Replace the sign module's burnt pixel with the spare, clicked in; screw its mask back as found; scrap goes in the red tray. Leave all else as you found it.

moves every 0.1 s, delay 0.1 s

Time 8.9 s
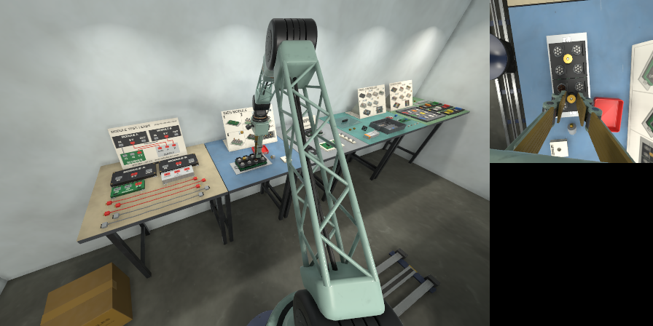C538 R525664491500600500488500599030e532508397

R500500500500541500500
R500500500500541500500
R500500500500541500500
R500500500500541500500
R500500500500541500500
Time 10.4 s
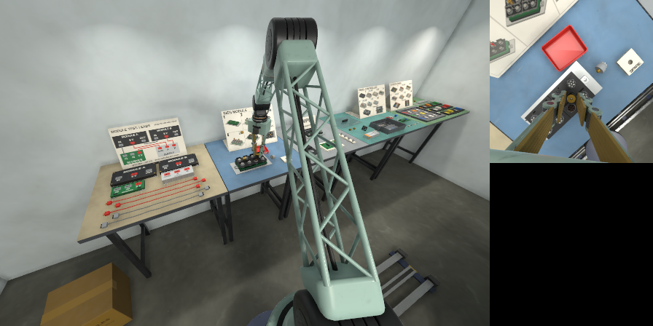C538 R525664491500600500584500446030e532508397

R500500500500541500500
R500500500500541500500
R500500500500541500500
R500500500500541500500
R500500500500541500500
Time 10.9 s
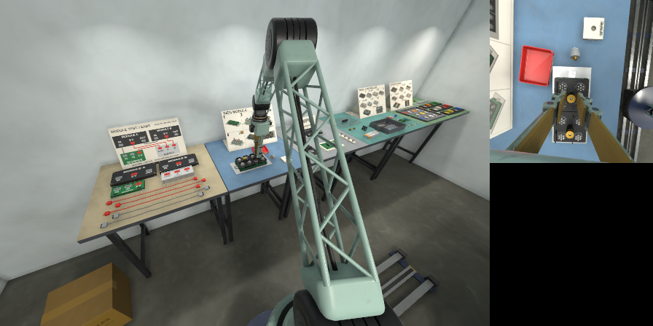C538 R525664491500600500524500403030e532508397

R500500500500541500500
R500500500500541500500
R500500500500541500500
R500500500500541500500
R500500500500541500500
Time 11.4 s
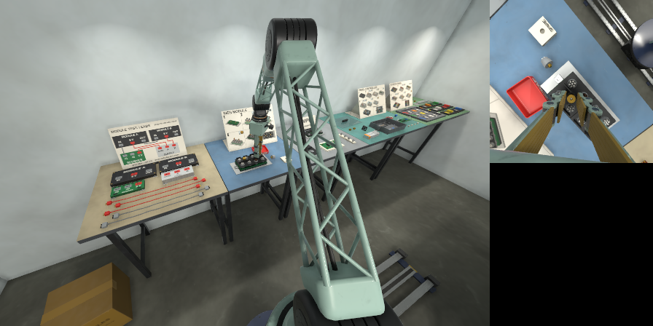C538 R525664491500600500451500413030e532508397

R500500500500541500500
R500500500500531500500
hold
R500501500500503500500
R500500500500500500470
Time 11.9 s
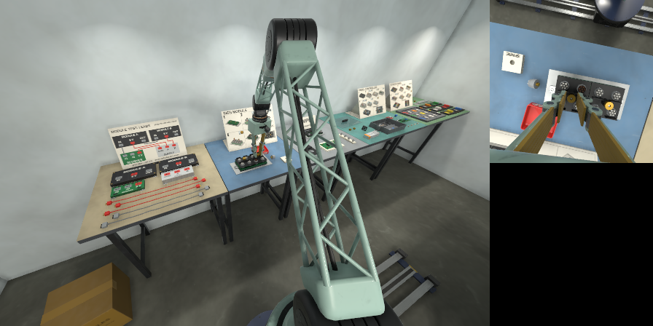C538 R525664491500600500411500454030e532509397

hold
hold
hold
hold
hold
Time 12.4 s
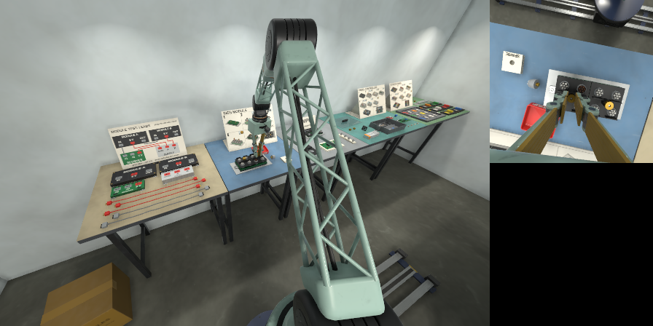C538 R525664491500600500411500454019e532509397

hold
hold
R500500500500483500500
R500500500500466500500
R500500500500459500500
R500500500500459500500
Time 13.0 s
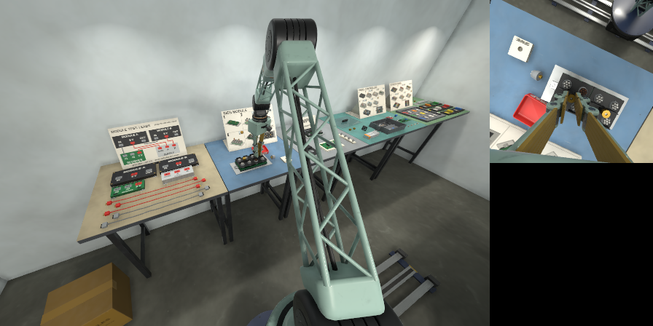C538 R525664491500600500429500429019e532509397

R500500500500459500500
R500500500500459500500
R500500500500459500500
R500500500500459500500
R500500500500459500500
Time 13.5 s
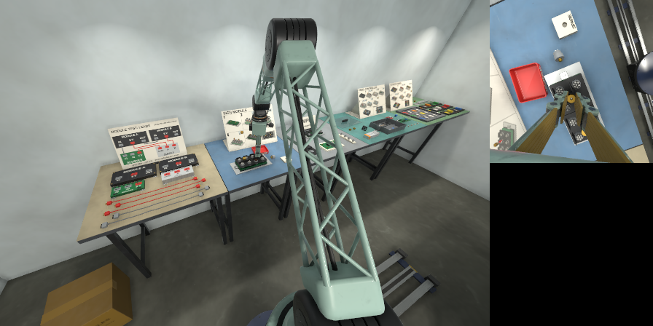C538 R525664491500600500497500400019e532508397

R500500500500458500500
R500500500500458500500
R500500500500459500500
R500500500500459500500
R500500500500459500500
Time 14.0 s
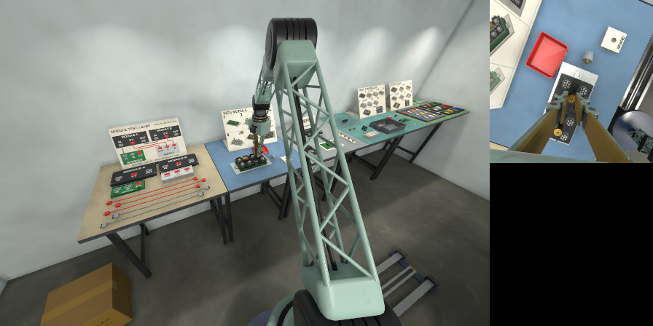C538 R525664491500600500566500425019e532508397

R500500500500459500500
R500500500500459500500
R500500500500459500500
R500500500500459500500
R500500500500459500500
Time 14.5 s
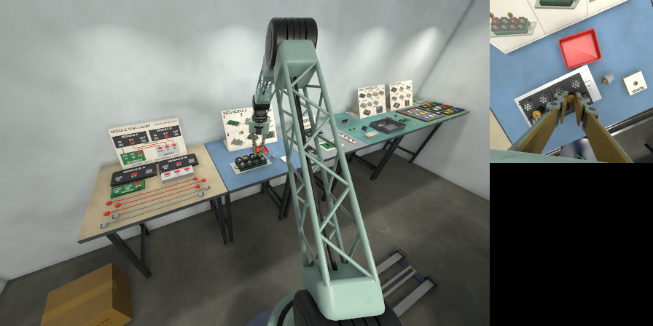C538 R525664491500600500600500491019e532508397

R500500500500459500500
R500500500500459500500
R500500500500459500500
R500500500500459500500
R500500500500459500500
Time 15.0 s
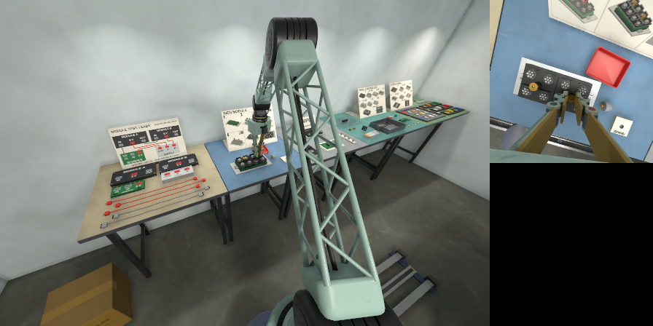C538 R525664491500600500579500562019e532508397

R500500500500459500500
R500500500500459500500
R500500500500459500500
R500500500500459500500
R500500500500459500500
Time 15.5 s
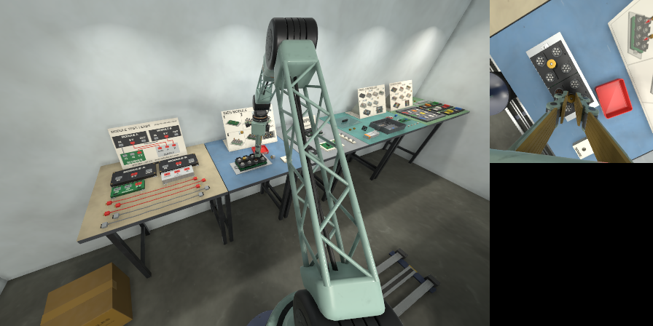C538 R525664491500600500515500599019e533508397

R500500500500459500500
R500500500500458500500
R500500500500459500500
R500500500500459500500
R500500500500459500500
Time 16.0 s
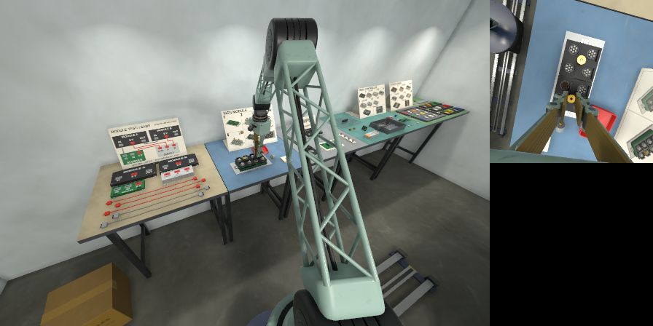C538 R525664491500600500443500582019e533508397

R500500500500459500500
R500500500500459500510
R500500500500469500500
R500500500500485500500
hold
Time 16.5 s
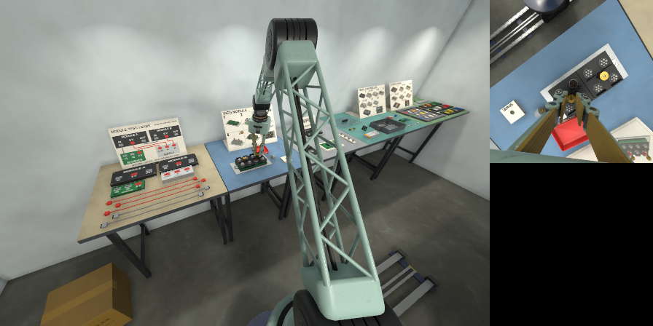C538 R525664491500600500405500531028e533508397

hold
hold
R500500500500517500500
R500500500500534500500
R500500500500542500500
R500500500500541500500
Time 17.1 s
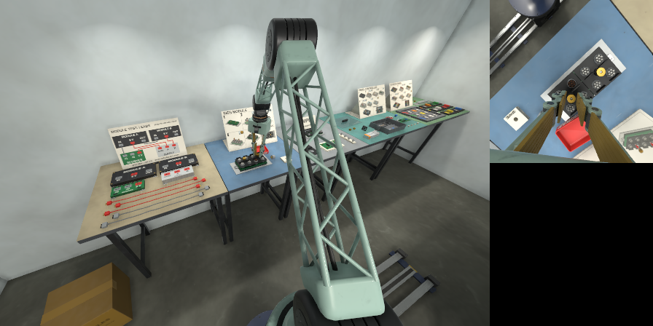C538 R525664491500600500414500552029e533508397

R500500500500541500500
R500500500500541500500
R500500500500541500500
R500500500500541500500
R500500500500541500500
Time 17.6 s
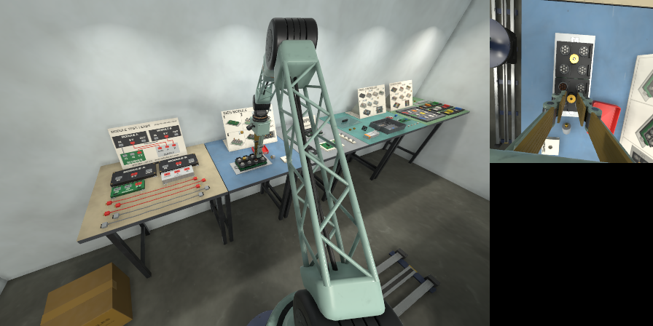C538 R525664491500600500473500596029e533508397

R500500500500541500500
R500500500500541500500
R500500500500542500500
R500500500500541500500
R500500500500541500500
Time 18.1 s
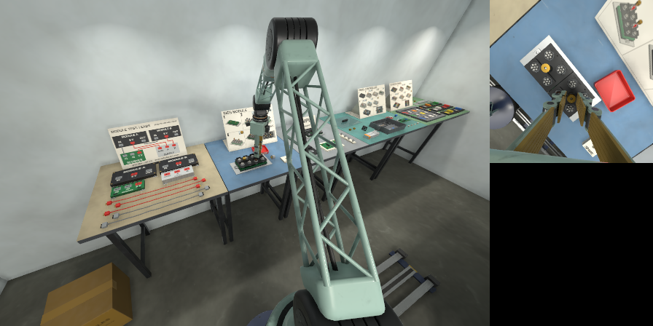C538 R525664491500600500547500588029e533508397

R500499500500541500500
R500499500499541500500
R500500500499541500500
R500501501500541500500
R500500500500541500500
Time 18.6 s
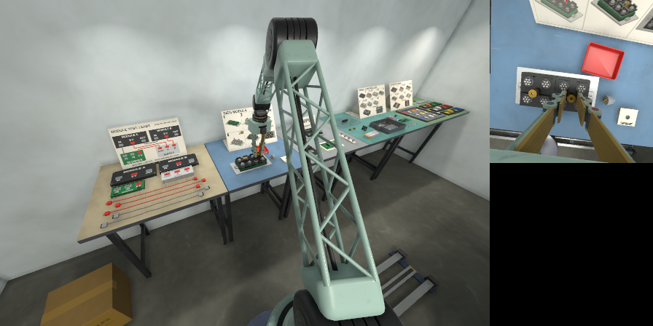C538 R525663491500600500595500533029e533508397

R500500500500541500500
R500500500500541500500
R500500500500541500500
R500500500500541500500
R500500500500541500500
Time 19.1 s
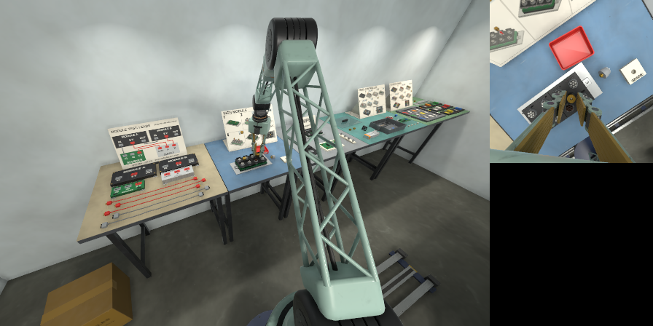C538 R525663491500600500591500459029e533508397

R500500500500541500500
R500500500500541500500
R500500500500541500500
R500500500500541500500
R500500500500541500500
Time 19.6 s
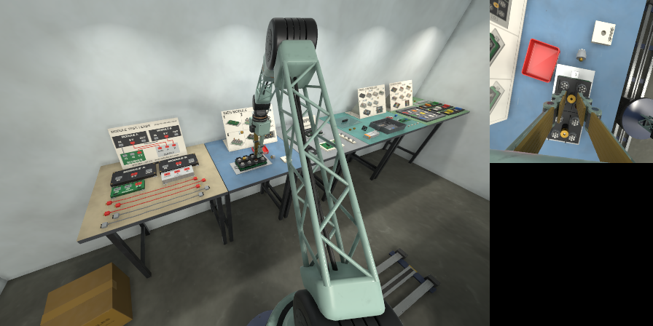C538 R525664491500600500538500408029e532508397

R500500500500541500500
R500500500500541500500
R500500499500541500500
R500500500500541500500
R500500500500541500500
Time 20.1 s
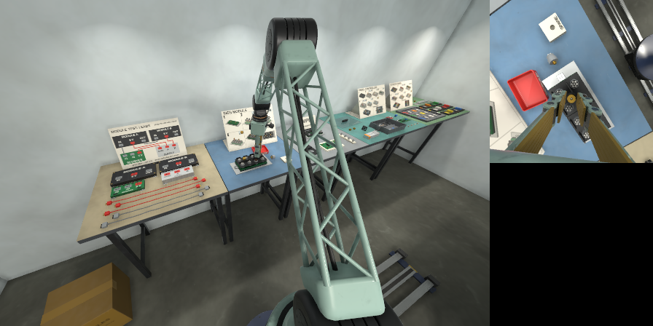C538 R525664491500600500465500406029e532508397

R500500500500541500500
R500500500500541500500
R500500500500531500500
R500500500500515500500
hold
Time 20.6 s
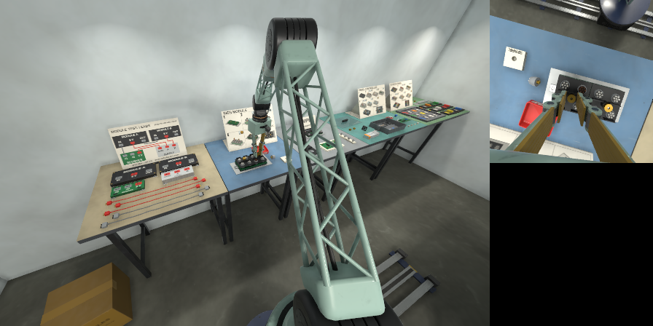C538 R525663491500600500412500452029e532508397

R500500500500499500471
hold
hold
hold
hold
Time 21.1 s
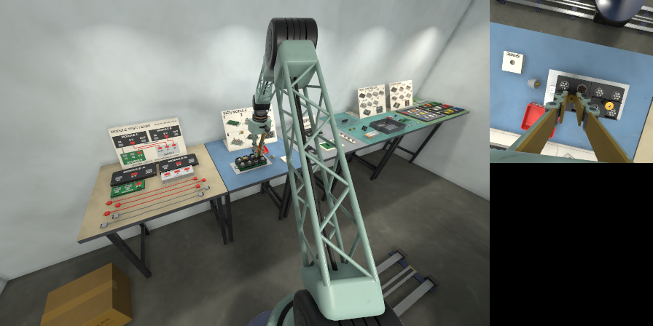C538 R525664491500600500411500454020e533508397

hold
hold
hold
R500500500500484500500
R500500500500467500500
R500500500500459500500
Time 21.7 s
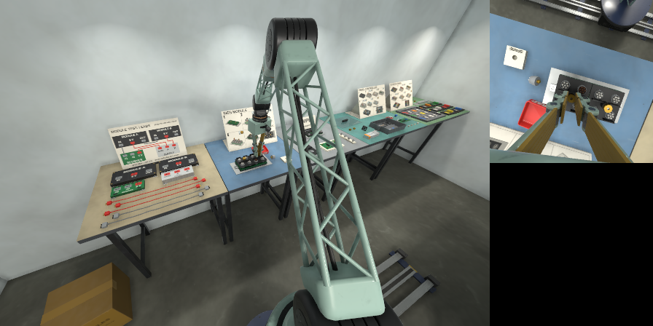C538 R525664491500600500419500441019e533508397

R500500500500459500500
R500500500500459500500
R500500500500459500500
R500500500500458500500
R500500500500458500500
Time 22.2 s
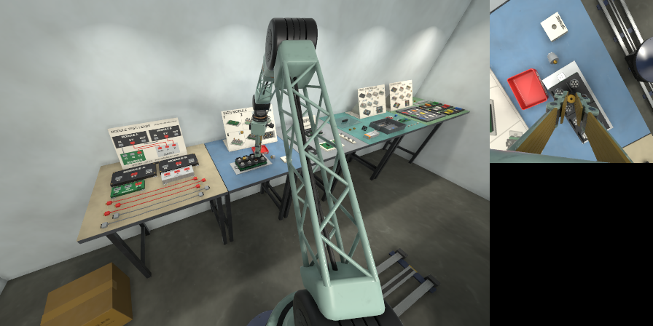C538 R525664491500600500482500402019e532508397

R500500500500459500500
R500500500500459500500
R500500500500459500500
R500500500500459500500
R500500500500459500500
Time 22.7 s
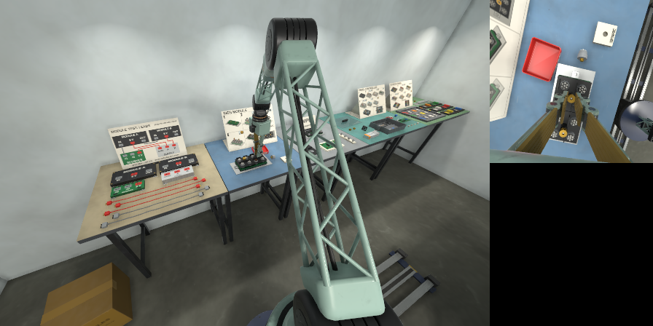C538 R525663491500600500554500416019e532508397

R500500500500459500500
R500500500500459500500
R500500500500459500500
R500500500500459500500
R500500500500459500500
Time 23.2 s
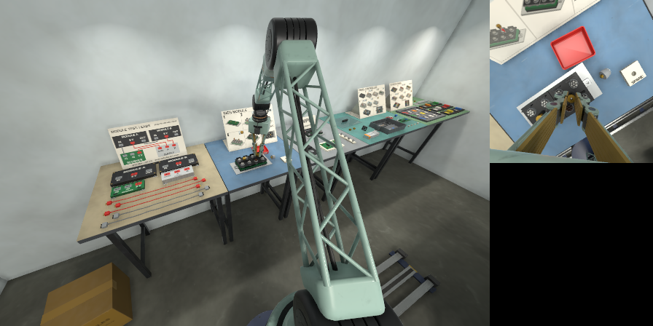C538 R525663491500600500597500476019e532508397

R500500500500459500500
R500500500500459500500
R500500500500459500500
R500500500500458500500
R500500500500459500500
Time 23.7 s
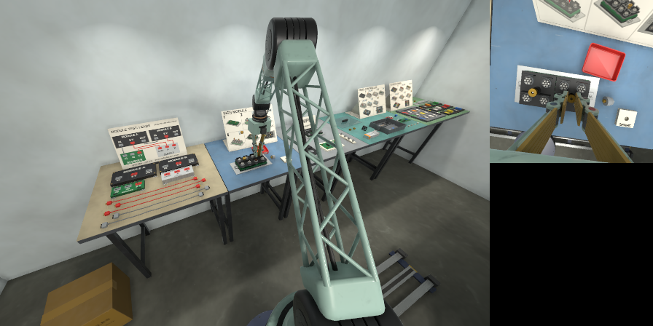C538 R525663491500600500587500549019e532508397

R500500500500459500500
R500500500500459500500
R500500500500459500500
R500500500500459500500
R500500500500459500500
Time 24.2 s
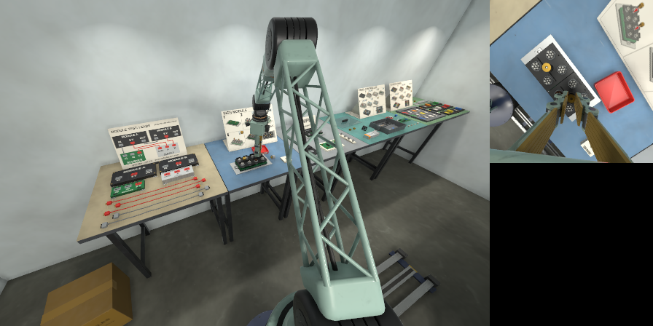C538 R525663491500600500530500596019e532508396

R500500500500459500500
R500500500500459500500
R500500500500459500500
R500500500500459500500
R500500500500459500500
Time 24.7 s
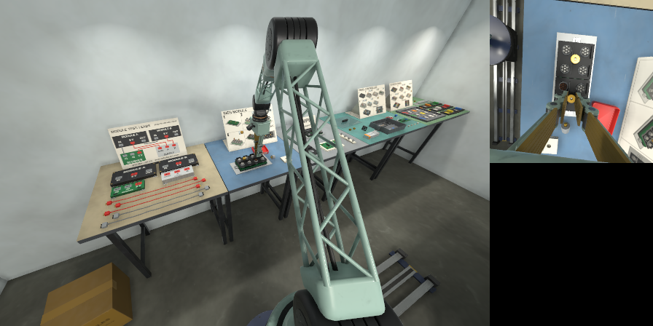C538 R525663491500600500456500590019e532508396

R500500500500459500500
R500500500500459500500
R500500500500459500510
R500500500500469500500
R500500500500485500500
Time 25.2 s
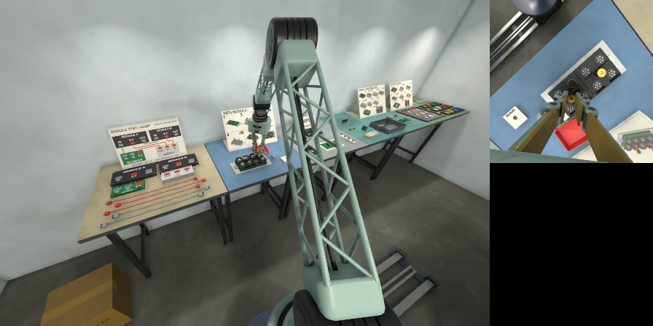C538 R525663491500600500407500537021e533508396

hold
hold
hold
R500500500500517500500
R500500500500534500500
R500500500500542500500
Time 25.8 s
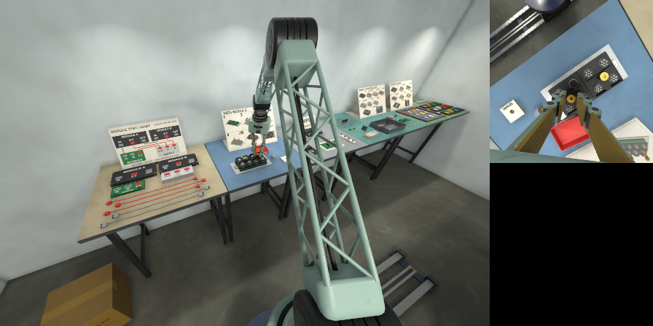C538 R525663491500600500407500538029e533508397

R500500500500542500500
R500500500500541500500
R500500500500541500500
R500500500500541500500
R500500500500541500500
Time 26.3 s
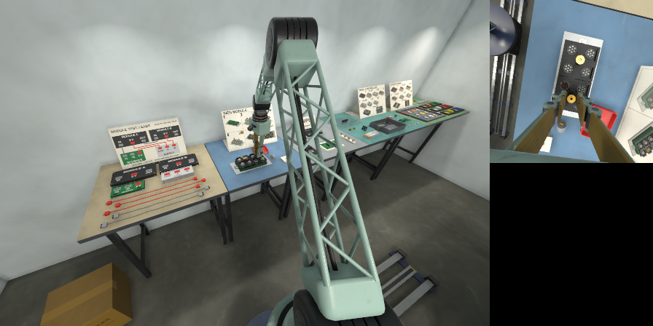C538 R525663491500600500459500591029e533508396

R500500500500541500500
R500500500500541500500
R500500500500541500500
R500500500500541500500
R500500500500541500500
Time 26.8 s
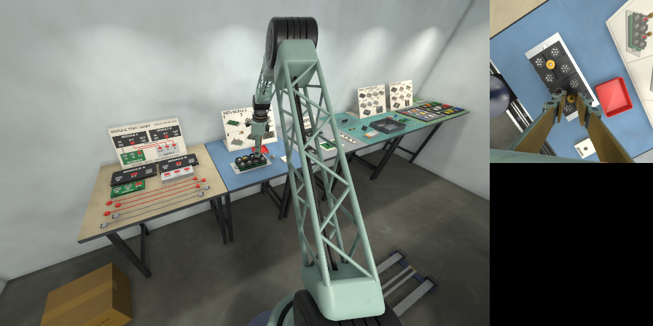C538 R525663491500600500533500595029e532508396

R500500500500541500500
R500500500500541500500
R500500500500541500500
R500500500500541500500
R500500500500541500500
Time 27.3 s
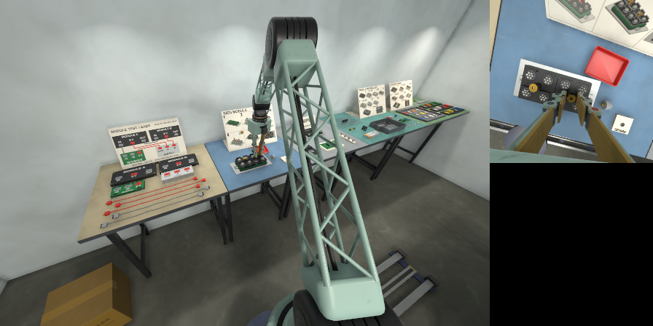C538 R525663491500600500589500546029e532508396

R500500500500541500500
R500500500500541501500
R500500500500541501500
R500500500500541500500
R500500501500541500500
